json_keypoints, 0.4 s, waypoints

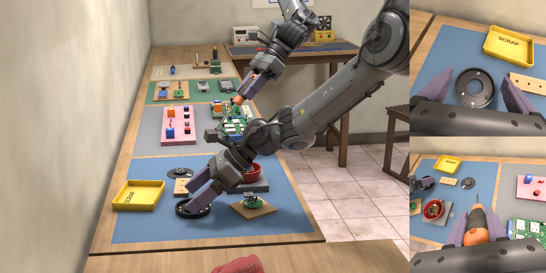R 313 -182 187, 67 23 -71, 32 -95 0, 33. L 484 149 39, 77 -2 -64, -2 -100 0, 92. Base. Camera 505 1176 544, -5 -94 -33, -100 7 -4
{"right": {"points": [233.3, -209.1, 272.6, 304.7, -156.8, 187.4, 321.7, -206.8, 187.4]}, "left": {"points": [391.9, 151.1, 115.8, 482.6, 93.0, 38.8, 485.0, 204.7, 38.4]}, "base": [0.0, 0.0, 0.000]}

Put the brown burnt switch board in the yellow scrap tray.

{"right": {"points": [233.8, -209.5, 273.2, 307.4, -163.4, 188.1, 320.2, -200.9, 188.1]}, "left": {"points": [357.1, 119.7, 178.3, 446.8, 61.6, 100.3, 450.2, 173.2, 101.0]}, "base": [0.4, 0.5, 0.000]}
